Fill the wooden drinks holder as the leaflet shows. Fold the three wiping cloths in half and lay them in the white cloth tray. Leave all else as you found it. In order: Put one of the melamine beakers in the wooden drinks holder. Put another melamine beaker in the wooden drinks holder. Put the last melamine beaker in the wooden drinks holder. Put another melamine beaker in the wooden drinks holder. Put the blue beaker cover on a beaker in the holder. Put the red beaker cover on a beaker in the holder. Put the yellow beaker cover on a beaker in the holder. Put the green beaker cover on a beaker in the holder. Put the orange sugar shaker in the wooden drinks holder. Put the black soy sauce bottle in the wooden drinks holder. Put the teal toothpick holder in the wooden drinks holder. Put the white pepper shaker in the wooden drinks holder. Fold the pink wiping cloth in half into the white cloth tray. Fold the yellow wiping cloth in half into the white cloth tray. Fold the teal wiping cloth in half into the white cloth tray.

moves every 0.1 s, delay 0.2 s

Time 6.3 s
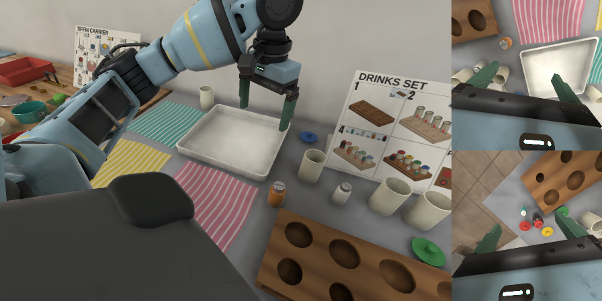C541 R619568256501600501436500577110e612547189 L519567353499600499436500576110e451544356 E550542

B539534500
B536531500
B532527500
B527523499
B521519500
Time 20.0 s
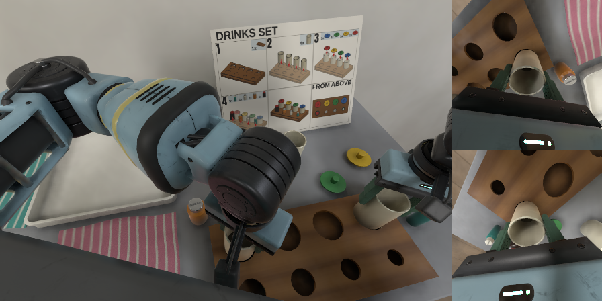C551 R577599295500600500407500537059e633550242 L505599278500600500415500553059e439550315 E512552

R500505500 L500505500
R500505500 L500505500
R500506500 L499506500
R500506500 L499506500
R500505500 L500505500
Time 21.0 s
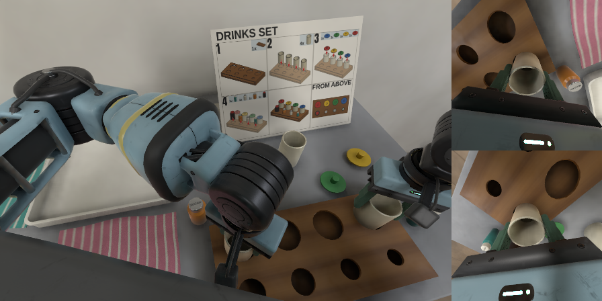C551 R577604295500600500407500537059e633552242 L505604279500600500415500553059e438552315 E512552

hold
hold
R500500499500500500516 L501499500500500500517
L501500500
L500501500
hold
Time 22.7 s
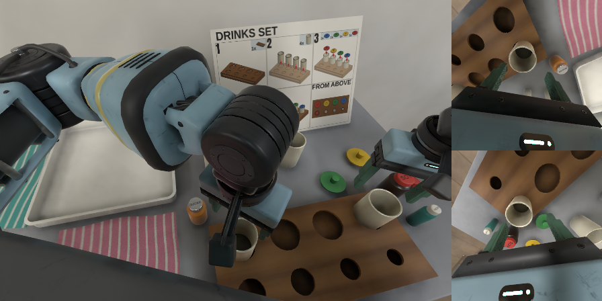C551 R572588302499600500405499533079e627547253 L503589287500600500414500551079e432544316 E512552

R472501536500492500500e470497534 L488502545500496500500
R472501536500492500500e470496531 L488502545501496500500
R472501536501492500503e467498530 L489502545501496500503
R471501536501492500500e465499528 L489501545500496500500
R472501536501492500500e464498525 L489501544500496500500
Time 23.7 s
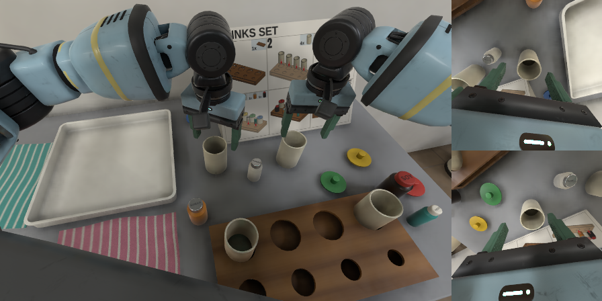C551 R543592338500600500400500504082e594546281 L492594332500600499407500538082e418546314 E512552

hold
R500501500500499500500 L501500500
hold
R500500500
R500500500
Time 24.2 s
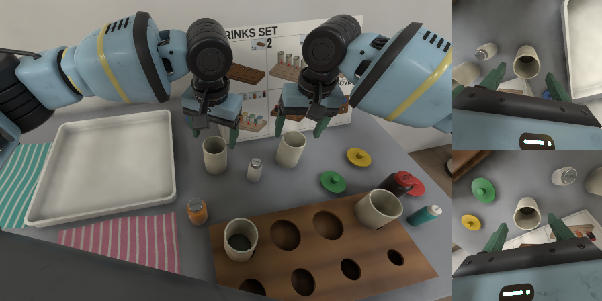C551 R543594339500600500400500503082e593547281 L492596333500600500407500537082e418547314 E512552

R500503500 L500503499
R500507500500500501495 L500507499500500500496
R500514500 L500514500
R499519500 L500519500499500500497
R499521500 L499521500e499507499
R500520500500500500496 L499520500
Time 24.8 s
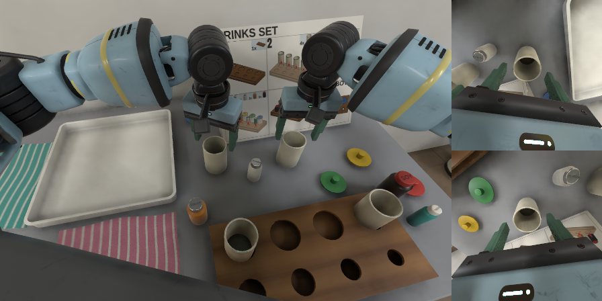C551 R543598339499600500400499503077e593551281 L492600332500600500407500537075e418550314 E512552

R500515500 L500515500
R499509500 L500510500
R500505500 L500504500
R500502500
hold
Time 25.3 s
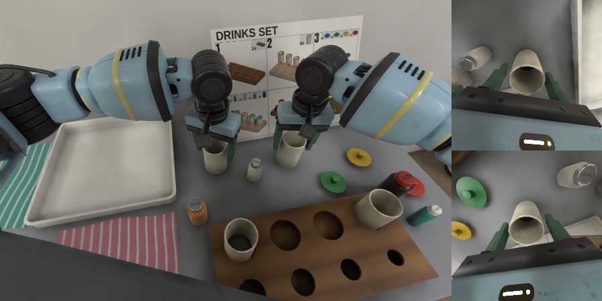C551 R542607339499600500400499503073e593554280 L491608332500600499407500537075e418553313 E512552

hold
R500499500500500500496 L500500500500500500496
hold
R500500500
R500500500500500500496 L500500500500500500496
hold
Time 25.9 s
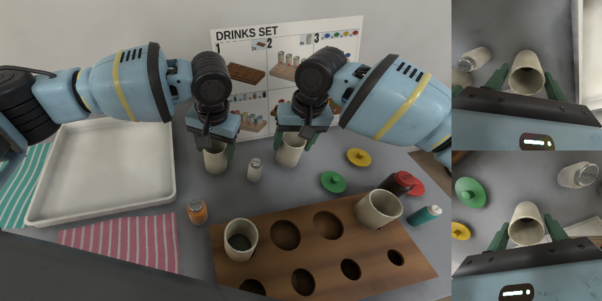C551 R542607339499600500400499503069e593554280 L491608332500600499407500537071e417553313 E512552

R500500500500500500496 L500500500500500500496
hold
R500500500500500500496 L500500500500500500496
hold
R500500500500500500496 L500500500500500500496
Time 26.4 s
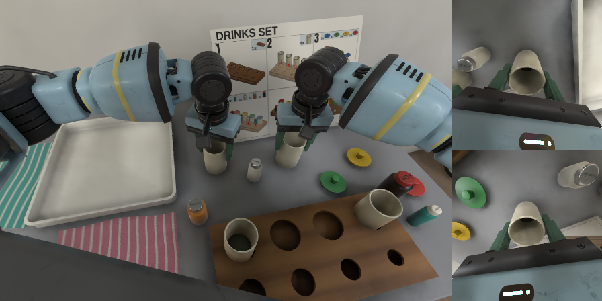C551 R542607339499600500400499503058e593554280 L492608332500600499407500537059e417553313 E512552

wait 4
R500494500
R500486500
R500474500
R501467498500501499500e502482501
R502468491500502499500e508482498
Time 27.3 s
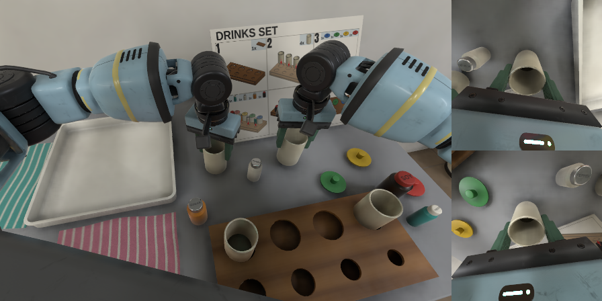C551 R542599338499600500400499503058e593552281 L491608332500600499407500537059e417553313 E512552

R504476482500504500500e514489494
R507487471500506500500e522497488
R509494463500508500500e527500484
R510499458499508500500
R510500458499508500500
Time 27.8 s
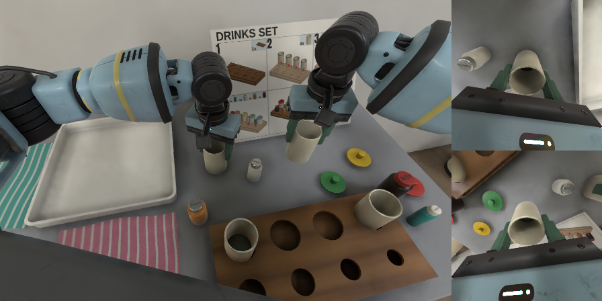C551 R545590327500600501401500512058e603547276 L492608332500600499407500537059e418553313 E512552

R509500458499509500500
R509501457499509500500
R510501457499509500500
R510501458499508500500
R508504463499507500500e518500481
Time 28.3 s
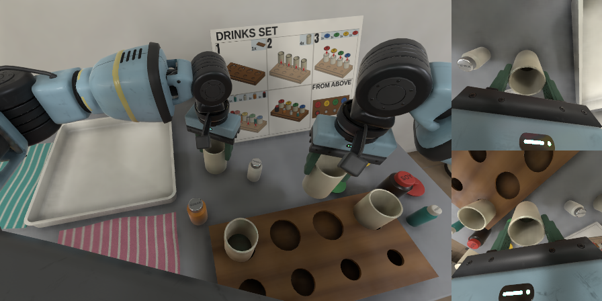C551 R550590303500600501404500529058e616549265 L492608332500600499407500537059e417553313 E512552

R506508470499506500500
R504510482499504500500
R502510491500502500500
R500506497
hold
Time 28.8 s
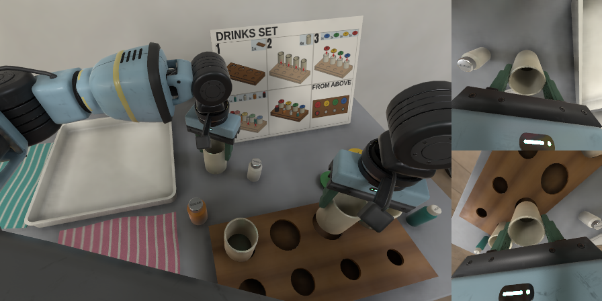C551 R553594290500600500407500537058e622551258 L491608332500600499407500537059e417553313 E512552

hold
hold
R500501500
R500504500
R500505500
R501505500
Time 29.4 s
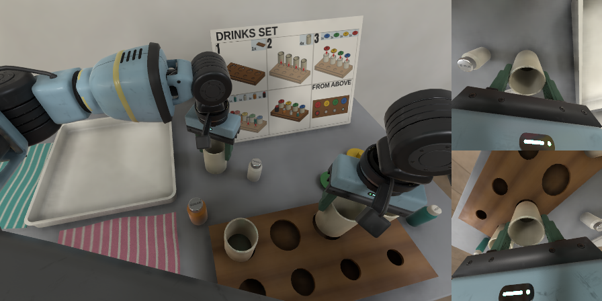C551 R553595290500600500407500537058e622551258 L492608332500600499407500537059e418553313 E512552

R501506500
R500506500
R500505500
R500505500
R500505500
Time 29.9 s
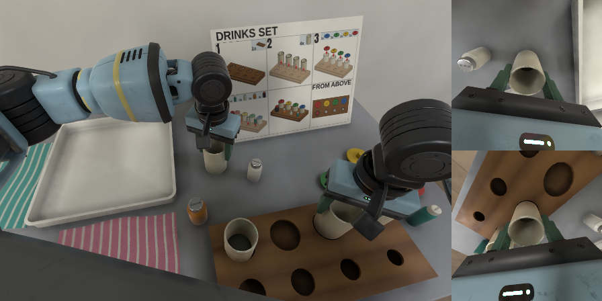C551 R554599290500600500407500537058e623553257 L492608332500600499407500537059e418553313 E512552

R500505500
R500506500
R500506499
R500505499
R500505500
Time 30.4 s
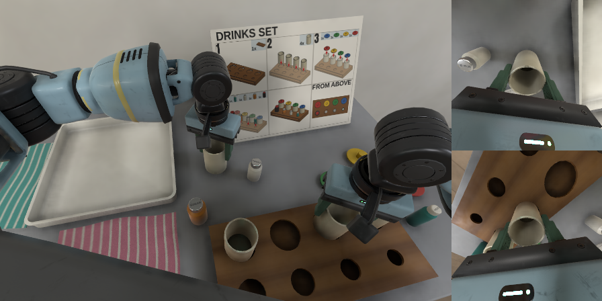C551 R554602290500600500407500537058e623555257 L492608332500600499407500537059e418553313 E512552

R500505500
R500505500499500501500
R500505500
R500500500500500500500
hold
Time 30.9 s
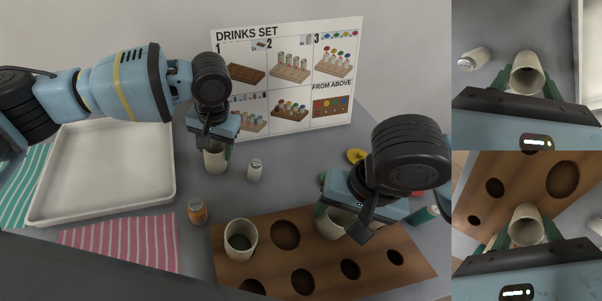C551 R554604290499600500407500537058e623556256 L492608332500600499407500537059e418553313 E512552

hold
hold
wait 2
R499500500500500500515
hold
hold
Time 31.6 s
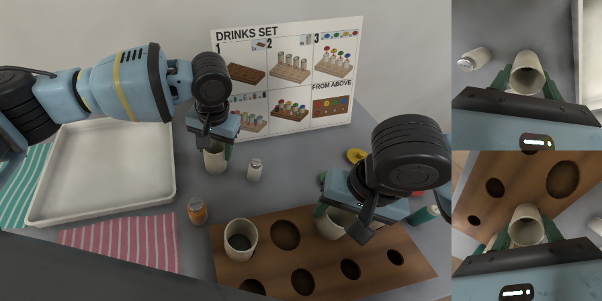C551 R553604290500600500407500537067e623556256 L492608332500600499407500537059e418553313 E512552

hold
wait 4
R500493500 L500496500
R501486501 L500491500
R502476501 L500483500
R504469502500501500497 L500477500
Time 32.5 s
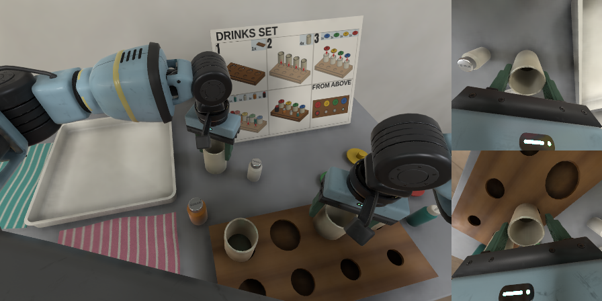C551 R553601290500600500407500537073e623555257 L492607332500600499407500537059e417552313 E512552

R512472505 L500473500
R522482510500502500496 L500473499
R532492514500503499500 L501473499
R538498516499503499496 L503475497
R540500518500503500500 L508480490501501500500
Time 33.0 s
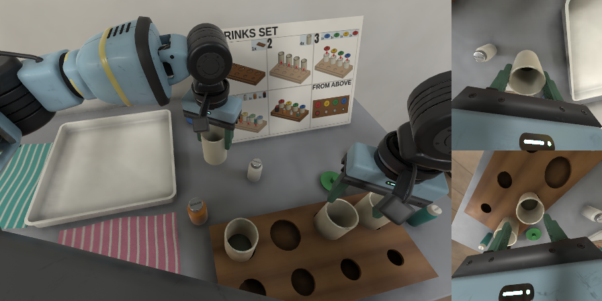C551 R561589293500600500408500540067e627549253 L491594332500600499407500537059e418546314 E512552

R540501518500503500496 L514487481501502500500e510490502
R541501517500503500500 L521493473500503500500
R541501518500503500496 L526498467499503500500
R540501518500503500500 L528501463499504500500
R540501518501503499496e504496493 L528501463500504500500
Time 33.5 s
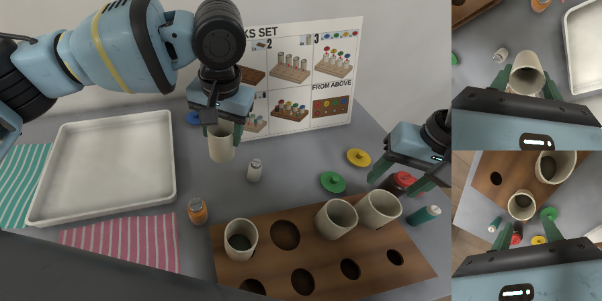C551 R583589303500600499411500545055e632548244 L499587323500600500409500541059e425542315 E512552

R540501517501503499500e503495495 L527501463500504500500
R540500517500504500496e502496497 L528500463500504500500
R540501518500504500500 L528500463500504500500
R538504517501503499497 L528501463500503500500e534497497
R530511514501502499500 L528501464500503500500e535497495
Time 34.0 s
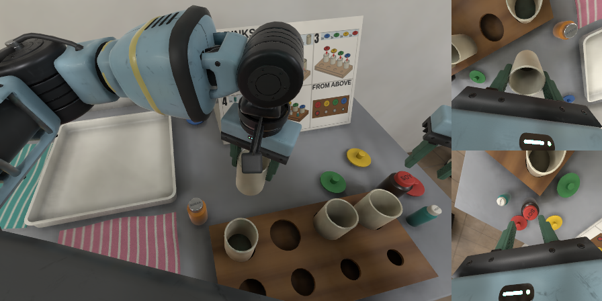C551 R607589313499600499414500551047e633546242 L516586300500600500412500548059e442542316 E512552

R520521509 L526503466499504500500e532500494
R511530505500501500500 L520510473
R504535501 L514517481500502499500
R500529500 L508518490
R499519500 L503515496
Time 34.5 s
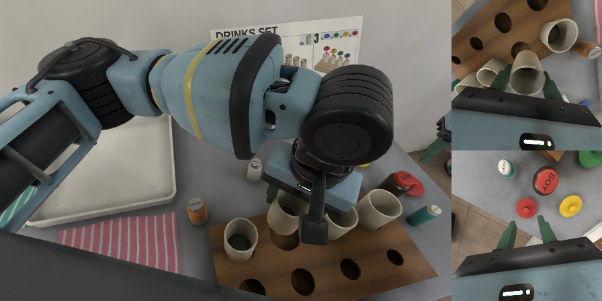C551 R617600318499600499415500553044e632550242 L527590285500600500415500552059e457544313 E512552

R499508500 L500508500500500500500
R500502500
R500500500 L500500500
hold
hold
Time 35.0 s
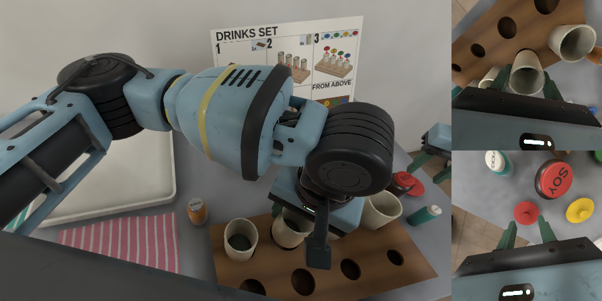C551 R617607318500600500415500553044e632552242 L529595283500600500415500553059e458546312 E512552

L500502500
L500504500
L500506500
L499506500
L499505500
L500505500
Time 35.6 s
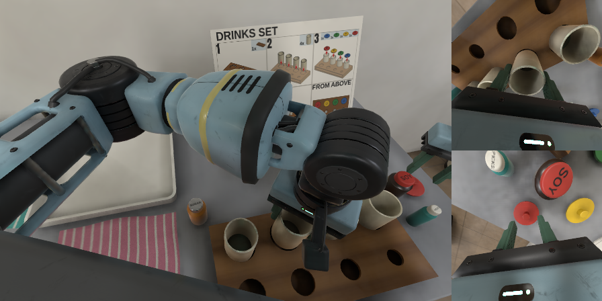C551 R617607318500600500415500553044e632552242 L529598283500600500415500553059e458548312 E512552

L500506500
L500506500
L500505501
L500505501
L500505500
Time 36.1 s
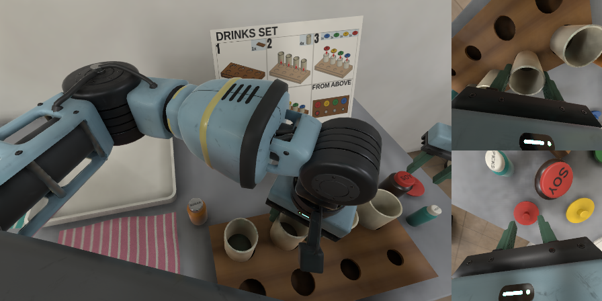C551 R617607318500600500415500553044e632552242 L529601284500600500415500553059e458550312 E512552

L500505500
L500505500
L500506500
L500506500
L500505500
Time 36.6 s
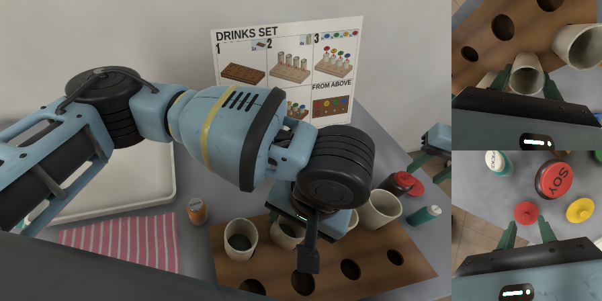C551 R617607318500600500415500553044e632552242 L529604283500600500415500553059e458551312 E512552

L500505500
L500500500
hold
hold
hold
hold
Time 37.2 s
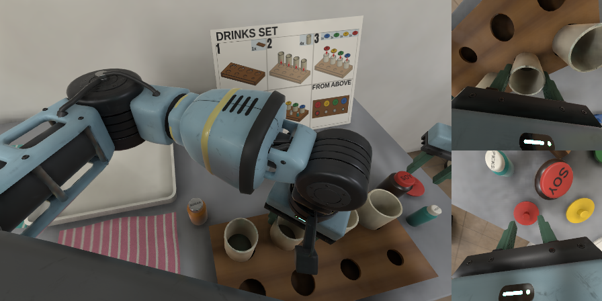C551 R617607318500600500415500553044e632552242 L529605284500600500415500553059e458552312 E512552

hold
L500500500500500500514
hold
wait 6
L500493500
R500501500500500500497 L500485500
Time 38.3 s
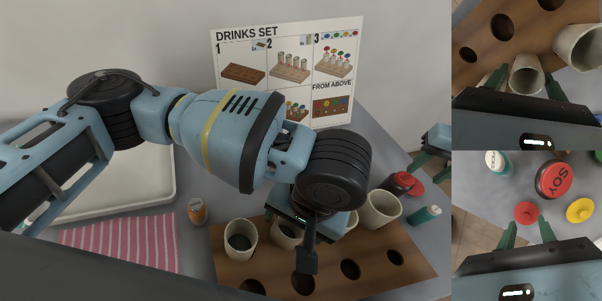C551 R617607318500600500415500553044e632552242 L529605283500600500415500553073e458552312 E512552

R500502500 L499475500
R500503500 L497469502500501500497
R500503500 L490471509501503500500
R500503500 L482480516502504500496
R500503500 L474490523502506499500
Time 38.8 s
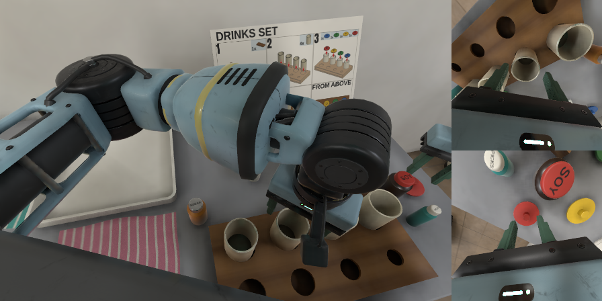C551 R617608318500600500415500553041e632553242 L527592285501600501416500555070e456545313 E512552

R500503500 L469496528502507498497
R500503500 L466499530503508498500
R500503500 L466500530503508498496e455498502
R500503500 L467500530503508498500e454497500
R500503500 L467500531503508498497
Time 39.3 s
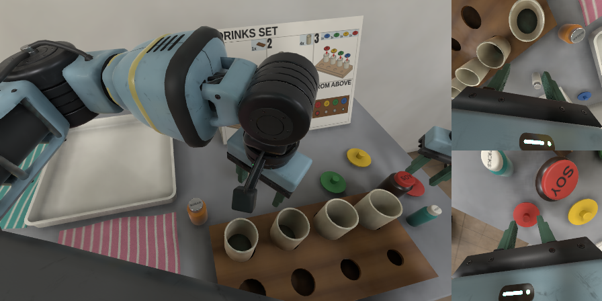C551 R617610318500600500415500553041e632554242 L510589300505600505424500565061e434544316 E512552

R500503500 L467500530503508498500
R500503501 L467499530503508498497
R500504500 L467499529502508497500
R500503500 L467500530502507497496
R500503500 L467500530503507497500
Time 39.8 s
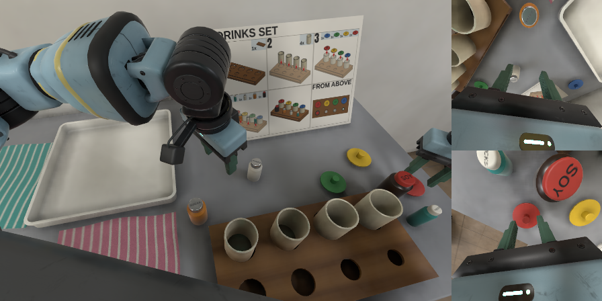C551 R617612318500600500415500553041e632554242 L490588318512599509436500577051e410545312 E512552

R500503500500500500497 L468500530503508498500
R501503500 L473502533502507498500e475499488
R501503500 L480504536502506497496
R500504500 L487507539502506497500
R500504500 L492509541502505498500
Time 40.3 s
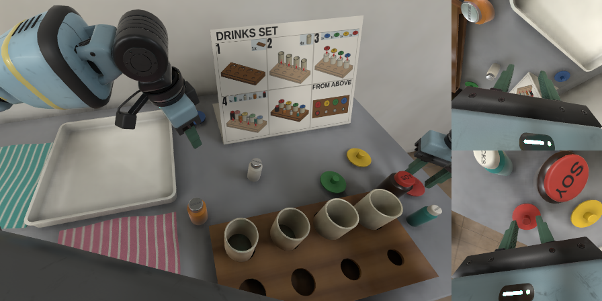C551 R618613318500600500415500553038e632555242 L477589334518598511446500584047e394546305 E512552

R500503500 L496510543502505498500
R500503500 L497510544502505498497
R500503500 L497510543502504498500
R500503500 L496510543502504498500e515502507
R500503500 L497511542502505497500e516501507
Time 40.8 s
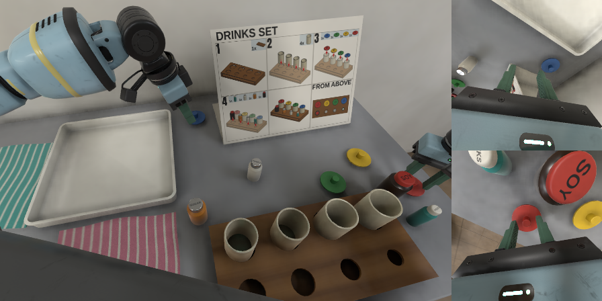C551 R618615318500600500415500553038e632555242 L473595357523597512454500589044e398549307 E512552

R500503500 L498513540502504498500
R500503500 L501518533501503499500
R501503500 L504522525501502499497
R501503500 L504521516
L504516508
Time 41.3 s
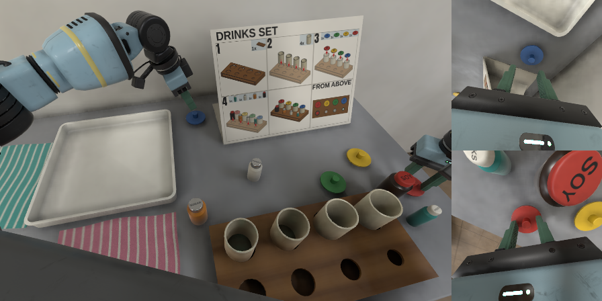C551 R618617318500600500415500553038e631556242 L473604377528595511461500592044e409552311 E512552

L502508503
hold
hold
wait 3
L501504499
L501509499500500499496
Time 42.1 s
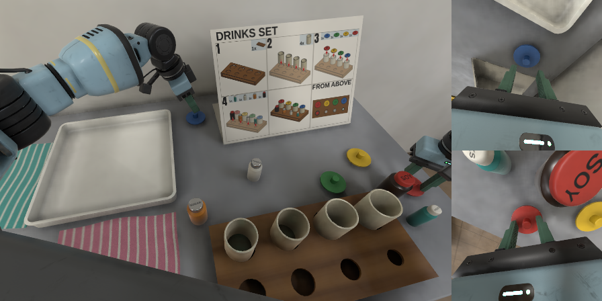C551 R618617318500600500415500553038e631556242 L474608379528595512461500592041e412554312 E512552

L501515499
L501519499
L502517498500500500497
L501511499
L500505499
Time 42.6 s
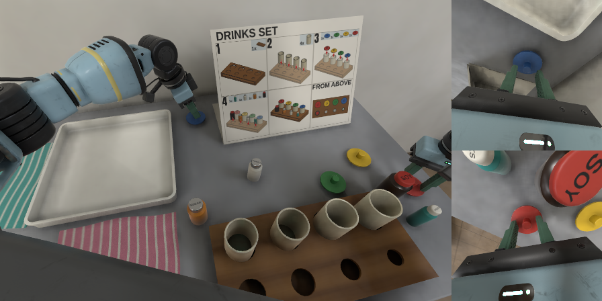C551 R618617318500600500415500553038e631556242 L474616378529595512461500592034e412558311 E512552

hold
hold
R500500500500500500497 L500500500500500500497
hold
R500500500500500500497 L500500500500500500497
